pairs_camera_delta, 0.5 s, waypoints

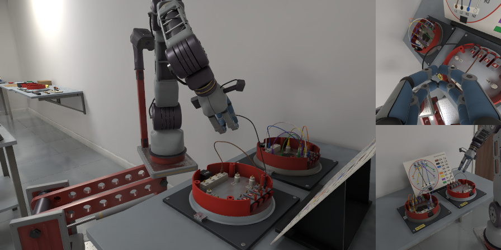R 117 -2 713, 47 60 65, -2 74 -67, 0, tips 18 -7 147, 18 8 146, -18 6 146, -18 -8 147. Base. Camera 414, -2 -96 -27

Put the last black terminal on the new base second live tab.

position x=-39 y=-6 z=+30 rotation rx=-18.5 ry=-22.0 rz=-27.6 grip=+1 thumb thumb_x=+0 thumb_y=+0 thumb_z=+0 index index_x=+0 index_y=+0 index_z=+0 middle middle_x=+0 middle_y=-51 middle_z=-52 ring ring_x=+0 ring_y=+53 ring_z=-52 | base forward=+0 left=+0 turn_left=+0.0
